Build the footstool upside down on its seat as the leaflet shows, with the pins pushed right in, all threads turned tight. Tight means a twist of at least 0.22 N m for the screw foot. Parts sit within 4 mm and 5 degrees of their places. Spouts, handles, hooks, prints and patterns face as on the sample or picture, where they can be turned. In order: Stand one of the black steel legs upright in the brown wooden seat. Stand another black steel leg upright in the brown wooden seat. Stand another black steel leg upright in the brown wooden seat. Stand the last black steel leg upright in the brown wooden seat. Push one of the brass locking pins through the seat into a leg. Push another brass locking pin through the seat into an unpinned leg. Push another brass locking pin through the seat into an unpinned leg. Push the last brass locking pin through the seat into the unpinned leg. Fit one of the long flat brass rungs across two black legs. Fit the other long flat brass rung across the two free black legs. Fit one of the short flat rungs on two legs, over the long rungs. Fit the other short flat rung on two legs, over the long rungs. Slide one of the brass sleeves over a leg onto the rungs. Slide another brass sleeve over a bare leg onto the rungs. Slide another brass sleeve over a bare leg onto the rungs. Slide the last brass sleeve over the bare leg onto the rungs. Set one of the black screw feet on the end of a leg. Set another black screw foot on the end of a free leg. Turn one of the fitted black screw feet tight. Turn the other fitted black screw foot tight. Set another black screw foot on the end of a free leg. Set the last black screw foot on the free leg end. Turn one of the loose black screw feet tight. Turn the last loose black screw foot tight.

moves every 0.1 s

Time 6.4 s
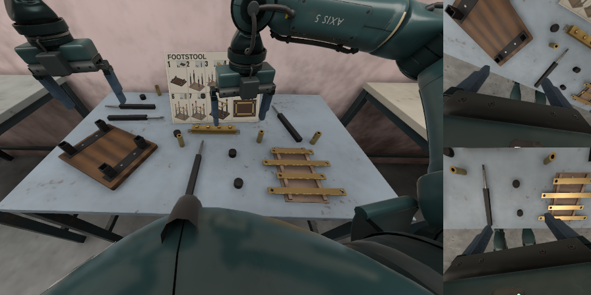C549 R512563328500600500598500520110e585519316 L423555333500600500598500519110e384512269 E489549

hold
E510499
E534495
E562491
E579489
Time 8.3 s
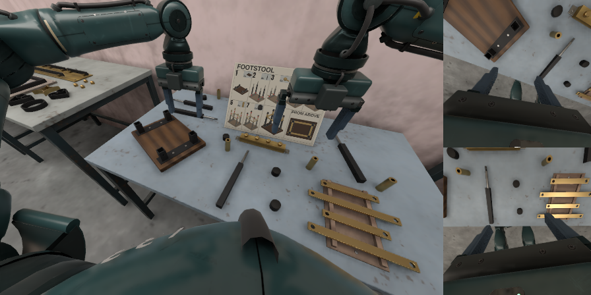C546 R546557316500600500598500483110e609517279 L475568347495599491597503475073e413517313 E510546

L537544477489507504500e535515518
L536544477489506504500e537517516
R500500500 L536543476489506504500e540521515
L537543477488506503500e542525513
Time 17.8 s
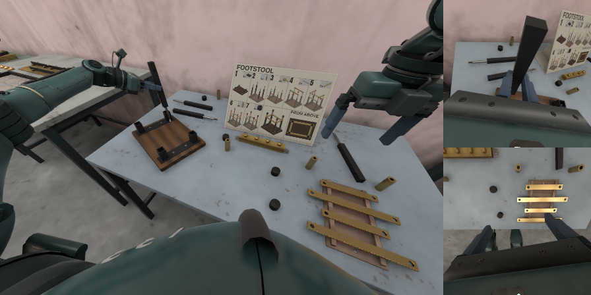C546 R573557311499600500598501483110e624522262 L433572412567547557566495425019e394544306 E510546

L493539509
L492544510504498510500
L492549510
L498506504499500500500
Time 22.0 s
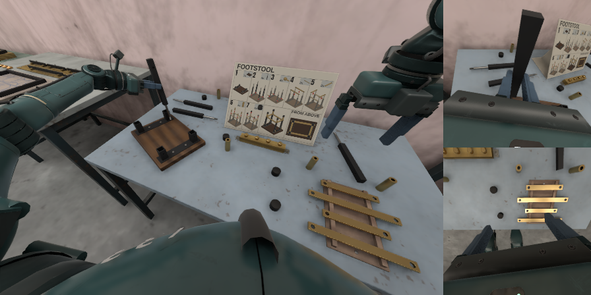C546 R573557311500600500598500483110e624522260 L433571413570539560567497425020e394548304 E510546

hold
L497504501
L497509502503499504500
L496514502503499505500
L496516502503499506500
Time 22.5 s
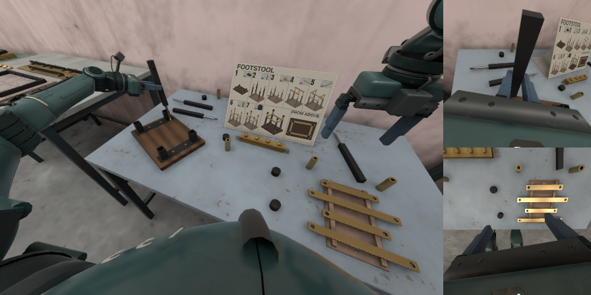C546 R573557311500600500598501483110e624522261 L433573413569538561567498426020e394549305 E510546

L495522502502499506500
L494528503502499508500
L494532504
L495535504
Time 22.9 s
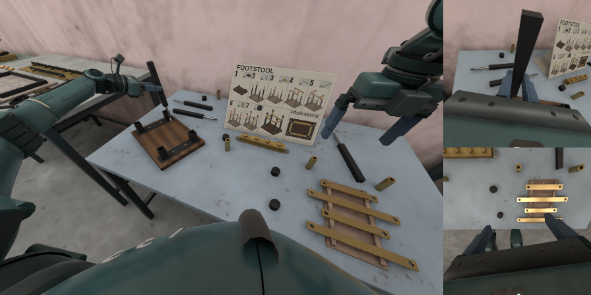C546 R573557311499600501598501483110e624522262 L433573414569537562567499425020e394550305 E510546

L495538504
L495541505
hold
hold
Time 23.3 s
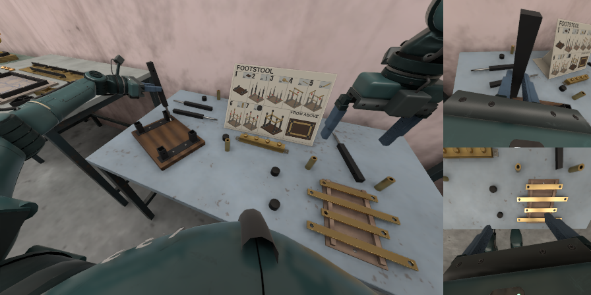C546 R573557312499600501598501483110e623523262 L432573414570535562567500425021e393551306 E510546

hold
L496536504
L496531504
L496523503
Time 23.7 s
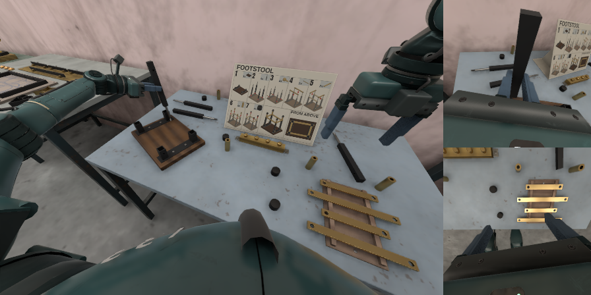C546 R573557311499600501598501483110e624522262 L433573414569535563567500426021e393551305 E510546

L496515503
L496507502
L496500501
L495494500
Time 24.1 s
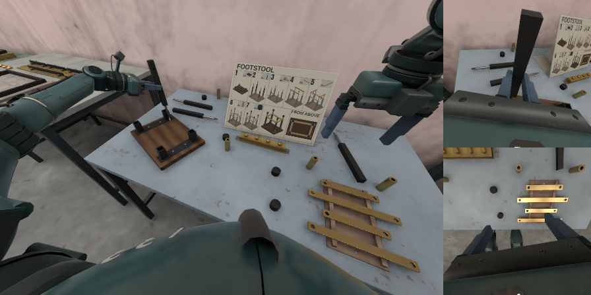C546 R573557311500600500598500483110e624522260 L433572413568541561567501426021e393549304 E510546

L495489500
L497490500
hold
L498499501
hold
L498498501
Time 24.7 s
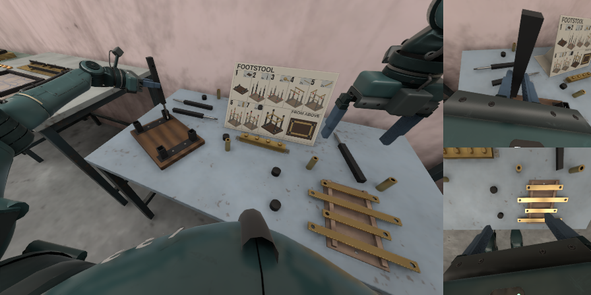C546 R573557311500600500598500483110e624522260 L433570412567542562567502426020e392547303 E510546

L501494498
L503488496
L504476495
L504467495500500500500
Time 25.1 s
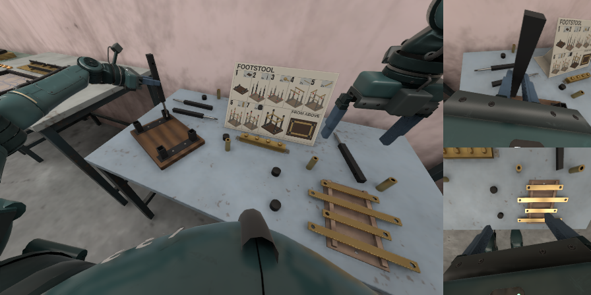C546 R573557311500600500598500483110e624522260 L434565411566542563567504426020e391545302 E510546

L510470489493499499500e494480495
L519483480486498497500e494480494
L529502470477496496500
L535520462471494496500
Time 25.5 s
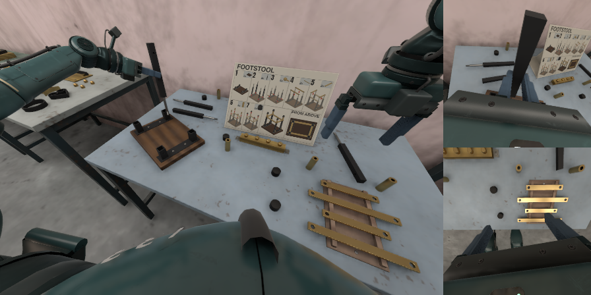C546 R573557311500600500598500483110e624522260 L441558404565551556570488429020e388538300 E510546

L539530458468493497500
L538531457467491498500
L538531457467490499500e505489504
L538530458468488500500
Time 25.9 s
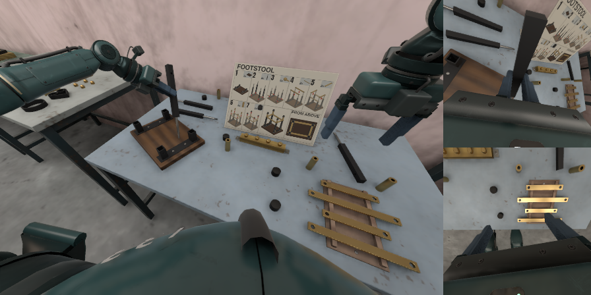C546 R573558311500600500598500483110e624522260 L456571386561571535577458451020e388534299 E510546

L538530457469487502500
L538530457469486504500
L537529457470486506500
L537529457470485507500e524493519
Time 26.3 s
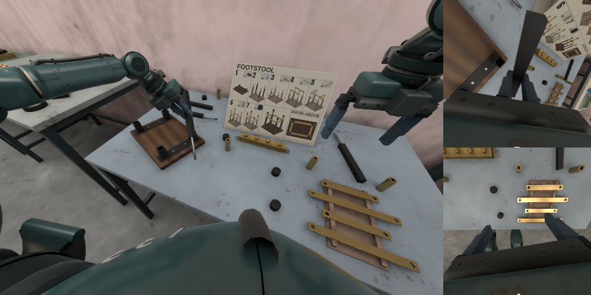C546 R573557311500600500598500483110e624522260 L470582370553583515584449483019e394532305 E510546

L537529457471484509500e528492520
L537528457472483511500e532495521
L537528457474483513500e537497522
L536528458475483514500e540499521
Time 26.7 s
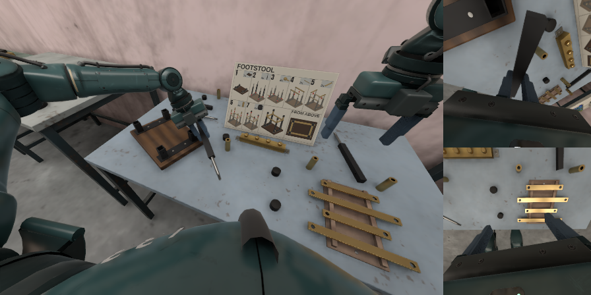C546 R573557311500600500598500483110e624522260 L487596350538592486590467527019e407529313 E510546

L533526462478484513500
L528526466481486513500
R500500500 L522525474486489511500
L516524481490492508500
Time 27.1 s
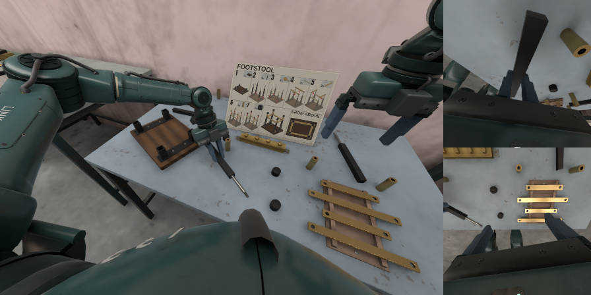C546 R573557311500600500598500483110e624522260 L499607336525591468586494550019e423532320 E510546

L508521489494495504500
L503517496
L500509500
L500503500
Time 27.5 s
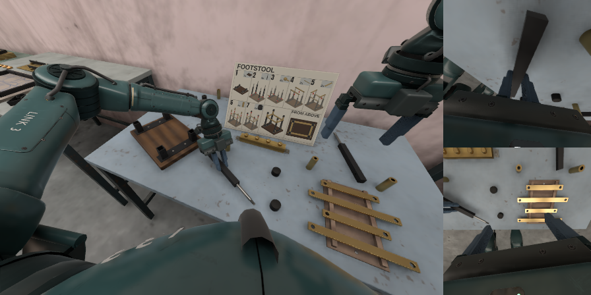C546 R573557311500600500598500483110e624522260 L501615333523590464584500554019e426536321 E510546

L500499501500500500500
hold
hold
L500503499
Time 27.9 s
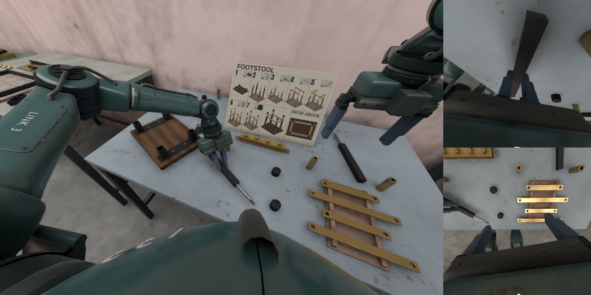C546 R573557311500600500598500483110e624522260 L501615333523590464584500554019e427536321 E510546

L500508499501500500500
L500511499e504500501
L500510500501501500500e504501501
L500508500
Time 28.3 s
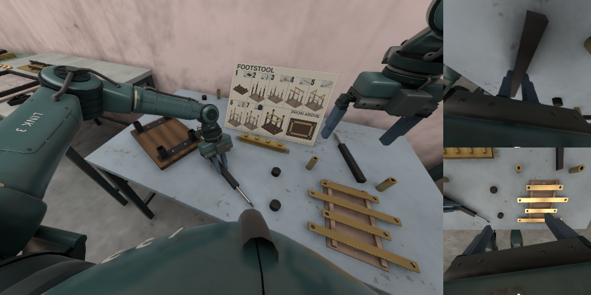C546 R573557311500600500598500483110e624522260 L501618333523591465584500554019e428537322 E510546

L500507500501500500514
hold
hold
hold
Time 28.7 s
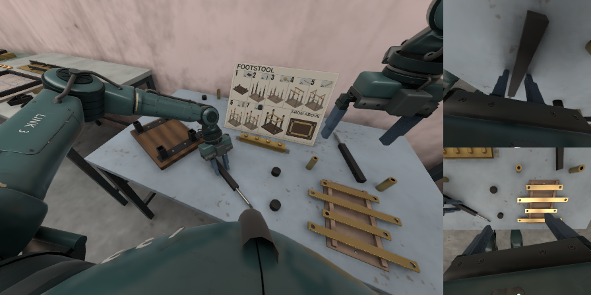C546 R573557311500600500598500483110e624522260 L501620333523591466584499554033e428538322 E510546

L499501500500500501500
L500501500504500503500
L500501500509500507500
L500502500518500513500
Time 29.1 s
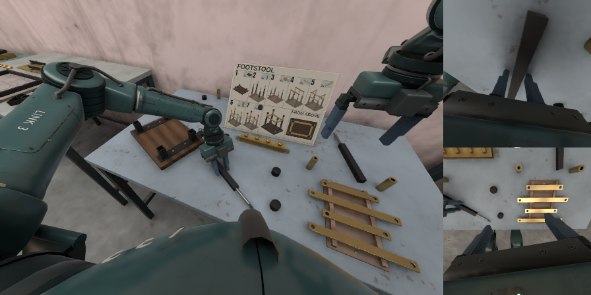C546 R573557311500600500598500483110e624522260 L501621333518594471584500554033e429535322 E510546

L500503501525500518500e530469501
L500502501530500521500e537478501
L499501502532499523500e546483499
L499499502533499522500e549493498
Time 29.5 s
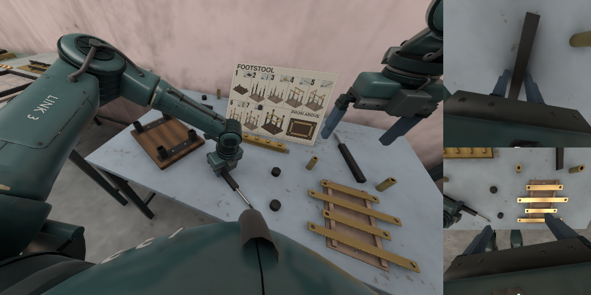C546 R573558311500600500598500483110e624522261 L501622333491599510584503554033e444525322 E510546

L500498502531499520500e549504497
L500499502523499515500e533515499
L500499501514499510500e519517500
L500500501506499505500
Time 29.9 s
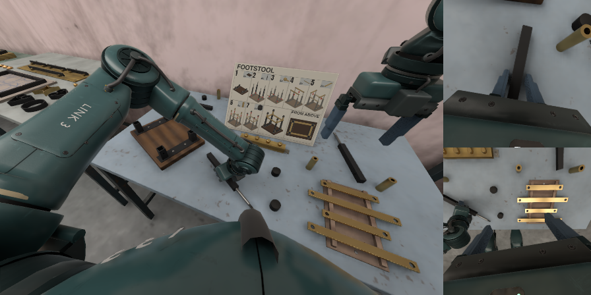C546 R573558311500600500598500483110e624522261 L501621334469585542583502556033e458529321 E510546

hold
L500500500500500500500
hold
hold
